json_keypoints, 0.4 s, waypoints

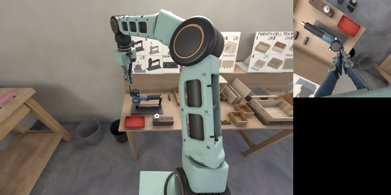R 522 247 1104, -1 -1 -100, -75 66 0, 3. Base. Camera 2 136 1472, 72 1 -70, 2 -100 0
{"arm": {"points": [523.5, 248.9, 1224.3, 530.6, 240.0, 1104.3, 513.4, 254.9, 1104.4]}, "base": [0.0, 0.0, 0.000]}

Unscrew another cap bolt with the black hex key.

{"arm": {"points": [527.7, 248.3, 1222.4, 536.4, 249.9, 1102.3, 517.0, 245.0, 1102.5]}, "base": [0.0, 0.1, 0.000]}
